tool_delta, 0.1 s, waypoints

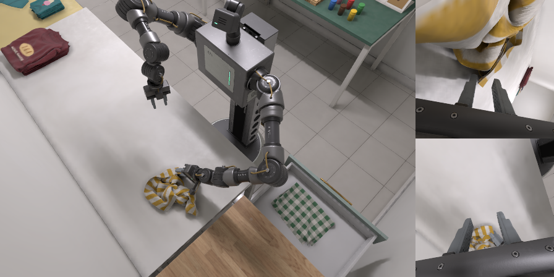R -265 1076 787, -4 99 -10, 92 7 39, 45. L -186 1324 536, -74 58 35, -52 -82 25, 28. Base. Camera 2197, -3 88 48, 100 3 0

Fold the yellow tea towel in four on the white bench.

R500500500500500500500 L499500500500500500492 B500500500
